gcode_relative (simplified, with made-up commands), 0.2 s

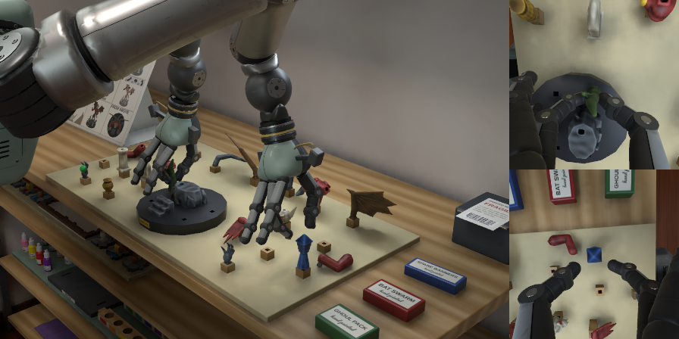R 477 -320 104, 0 -33 -94, -100 0 0, 35, tips 0 -27 144, 23 101 131, 0 26 146, -23 98 133. L 489 60 68, -7 18 -98, 100 0 -7, 8, tips 0 13 144, 23 -78 145, 0 -13 146, -23 -78 145. Base. Camera -264 -1044 638, 61 69 -39, 75 -66 0

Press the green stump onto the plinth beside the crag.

T1 G91 G1 X0.0 Y0.0 Z0.0 A0.0 B0.0 C0.0 S35.2
T2 G91 G1 X-0.8 Y1.3 Z-6.6 A0.0 B0.0 C0.0 S0.0
T2 M100 (thumb) 0.0 0.4 0.9
T2 M100 (index) 0.0 0.9 -0.1
T2 M100 (ring) 0.0 0.9 -0.1
